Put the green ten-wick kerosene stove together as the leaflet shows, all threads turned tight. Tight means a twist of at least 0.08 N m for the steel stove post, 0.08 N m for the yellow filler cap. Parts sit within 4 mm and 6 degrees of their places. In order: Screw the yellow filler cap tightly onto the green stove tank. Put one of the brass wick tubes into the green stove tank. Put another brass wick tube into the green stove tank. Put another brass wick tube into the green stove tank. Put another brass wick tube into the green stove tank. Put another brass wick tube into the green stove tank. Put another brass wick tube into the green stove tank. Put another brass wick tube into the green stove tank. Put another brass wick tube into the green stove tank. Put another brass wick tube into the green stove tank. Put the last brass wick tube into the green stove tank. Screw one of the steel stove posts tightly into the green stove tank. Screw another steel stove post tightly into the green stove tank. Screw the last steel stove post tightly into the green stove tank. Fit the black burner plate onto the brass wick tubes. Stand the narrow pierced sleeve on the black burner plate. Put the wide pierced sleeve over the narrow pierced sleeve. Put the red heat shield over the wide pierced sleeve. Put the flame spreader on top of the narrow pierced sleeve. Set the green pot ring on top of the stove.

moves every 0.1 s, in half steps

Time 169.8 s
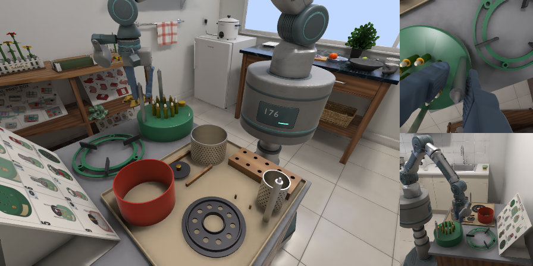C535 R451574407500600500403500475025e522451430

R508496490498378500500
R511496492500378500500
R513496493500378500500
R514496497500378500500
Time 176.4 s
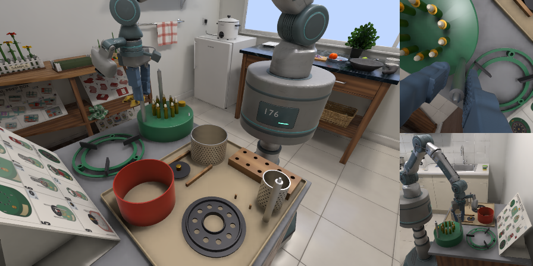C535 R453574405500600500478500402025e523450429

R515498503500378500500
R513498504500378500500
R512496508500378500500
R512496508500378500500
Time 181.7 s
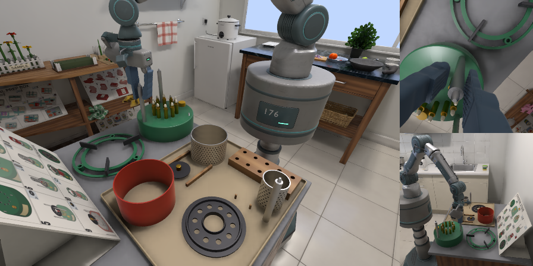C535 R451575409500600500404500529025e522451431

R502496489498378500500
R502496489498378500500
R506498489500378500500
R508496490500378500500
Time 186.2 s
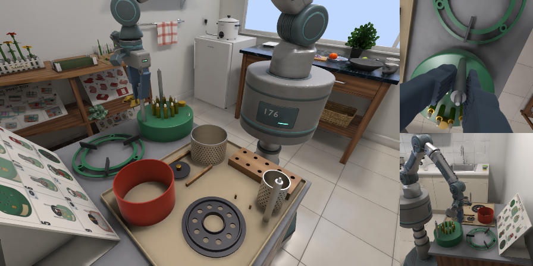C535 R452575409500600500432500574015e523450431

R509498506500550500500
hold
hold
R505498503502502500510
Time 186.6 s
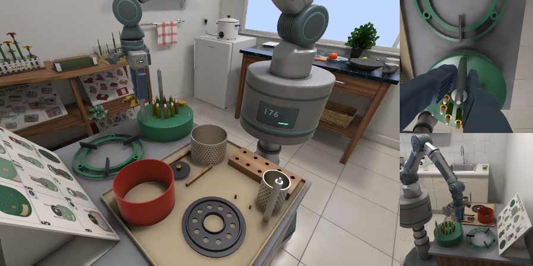C535 R453575409499600499449500586015e523449432

R505498503502502500509
R505498503
hold
R502496502
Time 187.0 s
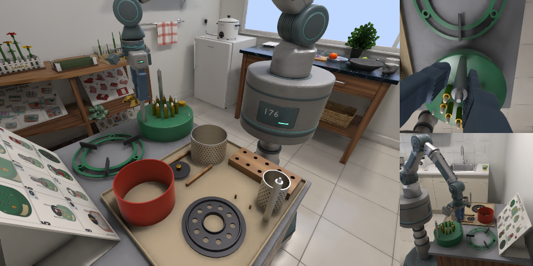C535 R453575409500600500450500587024e523449431

R501486504
R501472506
R501460504
R502448502
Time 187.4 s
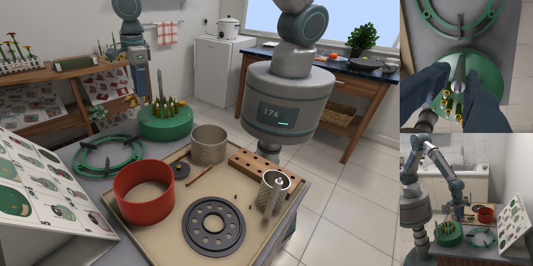C535 R453571410500600500450500587024e525447432

R502424500
R509404494500494500500
R533426471500472498500
R560464445500448498500
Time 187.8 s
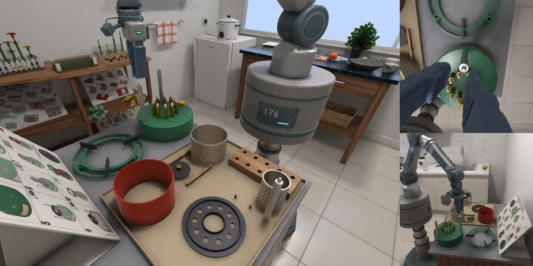C535 R454556409499600500447500585024e532441433

R576498430500436498500
R578508429500434500500
R578514431500434500500
R578512429498432500500
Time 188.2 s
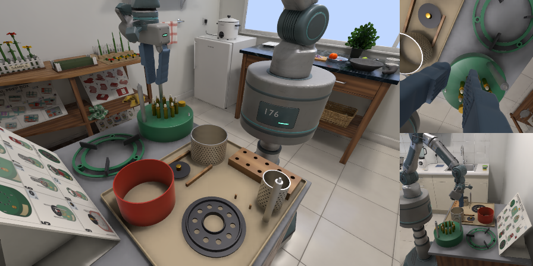C535 R470556393500600501412499548024e540437427

R578512429498432498500
R578512429500434498500
R578514429500434498500
R576514430498434500500
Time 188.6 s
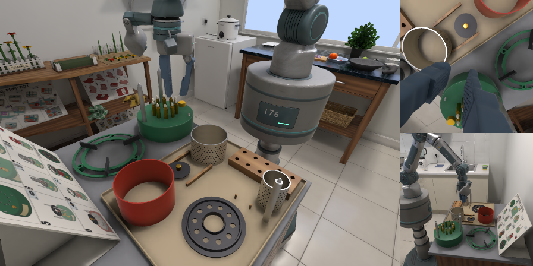C535 R484559380500600501400500507024e547436421

R576512430498434500500
R578512429498434498500
R578514429500434498500
R576514430500434498500
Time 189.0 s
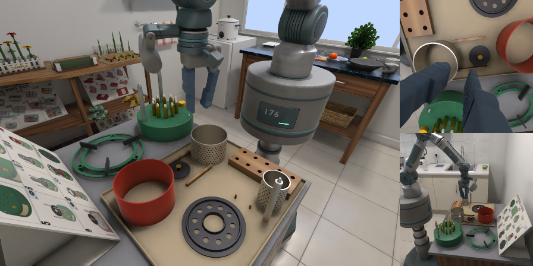C535 R501563363500600501411500455024e552436413

R576512430498434498500
R576512430498434498500
R578512431498434500500
R578514429498434500500
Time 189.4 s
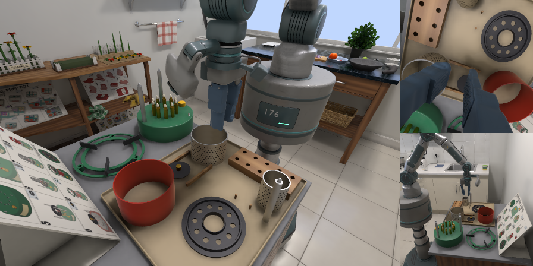C535 R517566349500600501442500419024e558437405

R576514430500434498500
R576514430500434498500
R576512430498434498500
R576512430498434498500
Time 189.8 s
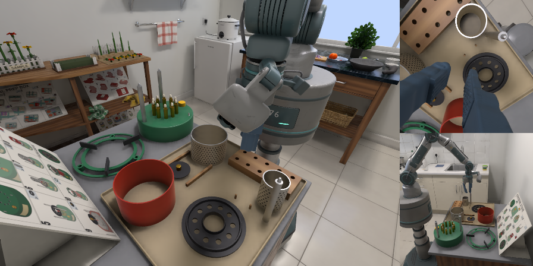C535 R532569334500600501486501401024e564441396

R574512430498434498500
R571516435500438498500
R552524453500454498500
R529530474498474498500
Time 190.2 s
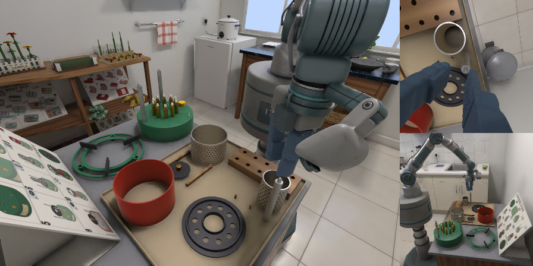C535 R545572321500600501526501403024e570446388

R511520492
hold
hold
R499498504500500500500
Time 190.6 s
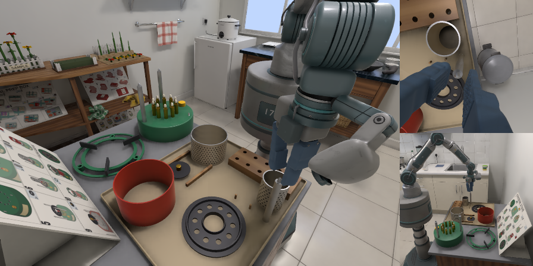C535 R548576319500600500533500406024e570447386

hold
R498504502
R494512501
R495524503
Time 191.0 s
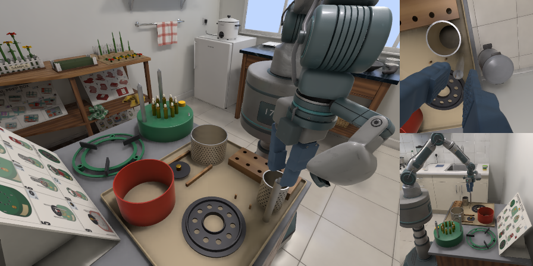C535 R547577319500600500533500406024e569448385

R496536503
R500546502
R500554502
R501546504
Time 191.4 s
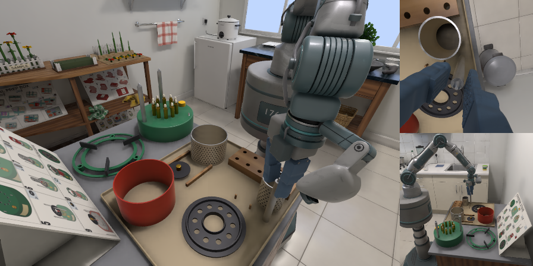C535 R547585319500600501533500406024e568453381

R500528508
R498508509498500500485
hold
R501498504
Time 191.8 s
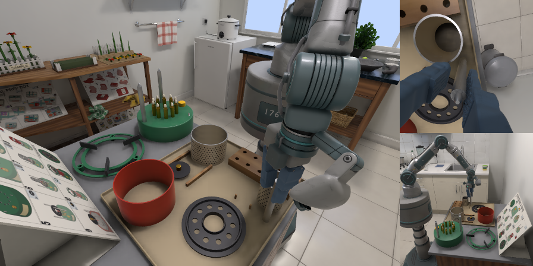C535 R546591320500600500533500406023e567455380

hold
hold
hold
R500490502
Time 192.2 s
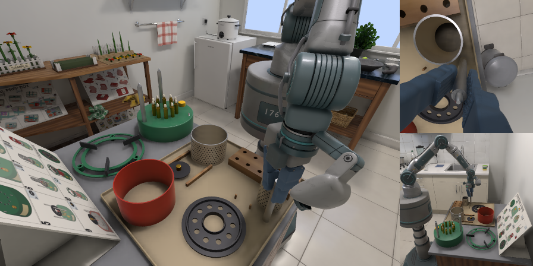C535 R546591320500600500533500406015e567455380

R500474502
R500444502
R500414502
R497394505500498500500
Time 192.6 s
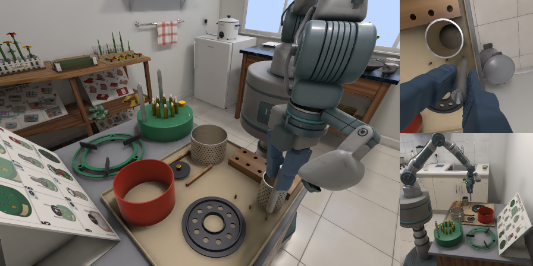C535 R546581320500600500533500406015e569449384

R494390511502492500500
R486402529502478500500
R473426557502456500500
R462454577500440500500
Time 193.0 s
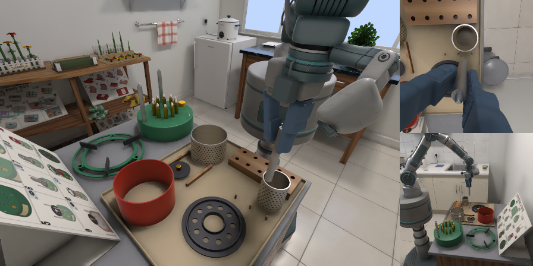C535 R542561328500600500553500415015e571439396

R458480586500434500500
R458498586502432500500
R458506586502430500500
R456506586502430500500
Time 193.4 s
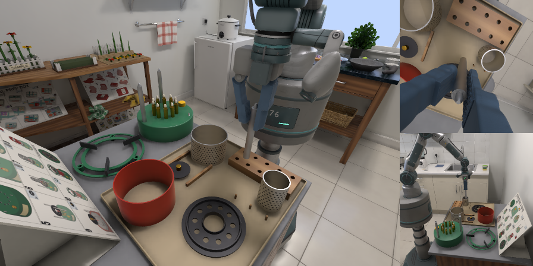C535 R533560346501600500587499451015e568433407

R457504588500430502500
R459504588500430502500
R460504588502430502500
R459506588502432502500
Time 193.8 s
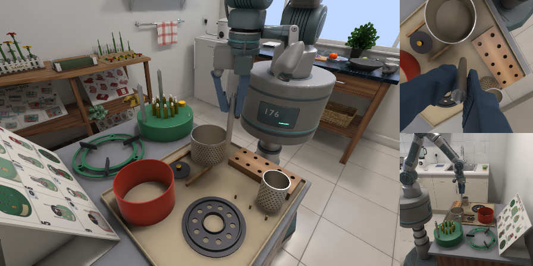C535 R524562363500600500600500499015e565430416

R458506586502432502500
R459506588502430500500
R458506586502430500500
R458506586500430502500
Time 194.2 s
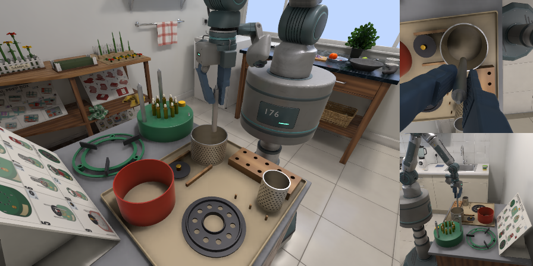C535 R515564381501600499588500547015e561428423

R460506586500430502500
R460504586502430502500
R458506586502430502500
R458506586502430502500
